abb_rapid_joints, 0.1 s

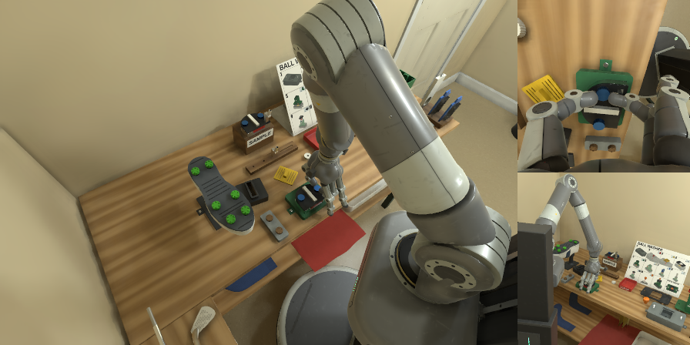R joints 8 46 -36 132 66 30 90, 341 -253 50, 0 -1 -100, -91 42 0, 16, tips 0 -22 159, 30 103 173, 0 18 161, -30 94 176. Torso joints 845. Base. Camera 271 315 875, 28 -52 -81, -88 -48 0
MoveAbsJ [7.8,46.5,-36.0,131.7,66.3,30.2,90.5], vmax, fine, tool0;
g_MoveTo 16.1;
Set_thumb [0.0,-21.8,158.5];
Set_index [30.3,102.8,173.5];
Set_middle [0.0,17.7,160.8];
Set_ring [-30.3,94.2,176.2];
Set_torso [845.3];
Set_base [0.0,0.0,0.0];

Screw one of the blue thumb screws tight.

MoveAbsJ [7.2,47.0,-36.6,131.5,66.7,31.1,93.6], vmax, fine, tool0;
g_MoveTo 1.3;
Set_thumb [0.0,-3.7,146.9];
Set_index [30.3,107.8,170.1];
Set_middle [0.0,-12.1,140.6];
Set_ring [-30.3,94.0,176.2];
Set_base [-0.1,0.0,0.0];
